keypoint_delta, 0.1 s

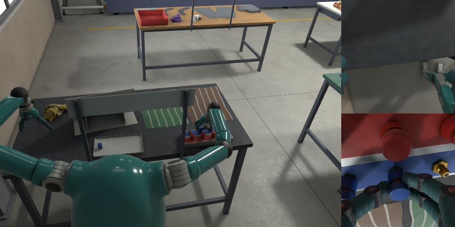R 226 1137 1292, -20 93 30, -97 -15 -18, 15, tips 0 -18 145, 12 13 146, -12 16 147. L -679 948 1053, 0 99 13, 100 0 1, 126, tips 0 75 145, 12 -74 147, -12 -74 147. Base. Camera 1214, 2 62 78, 100 -3 0

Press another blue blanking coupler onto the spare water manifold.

R500507500486498497514502503t500518493i500489496m500481492 L500500500
